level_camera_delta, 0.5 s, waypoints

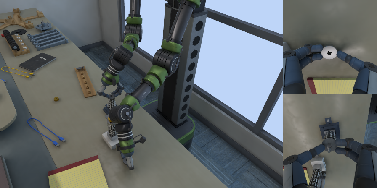R -146 745 895, -3 100 -1, 85 3 53, 23, tips 0 -21 129, 12 20 130, -12 20 130. L -51 848 574, 0 100 0, 32 0 -95, 31, tips 0 24 128, 12 -24 130, -12 -23 130. Base. Camera 848, 1 63 78, 100 -1 0

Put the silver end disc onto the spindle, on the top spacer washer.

R500499500500500500485t500501500i500499500m500499500 L500479500500501500485t500496499i500503499m500503499 B500500500
